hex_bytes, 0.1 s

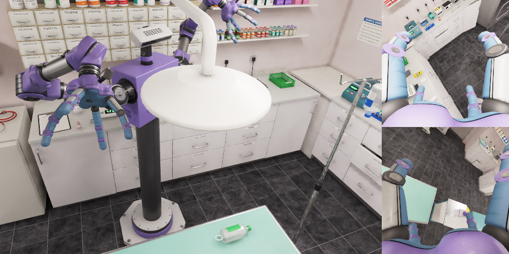R -259 454 595, 12 57 -81, -99 9 -8, 195, tips 0 -109 179, 145 0 158, 0 109 179, -145 0 158. L 350 416 1692, 79 61 -5, 23 -38 -90, 195, tips 0 110 179, 110 0 179, 0 -110 179, -110 0 179. Camera 1211, 3 57 82, 100 -4 0

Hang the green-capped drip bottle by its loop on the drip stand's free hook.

7A47DD8348317AF8551988008008008008008008008008008008008007C18418357D27777A318B800800800800800800800800800800800800
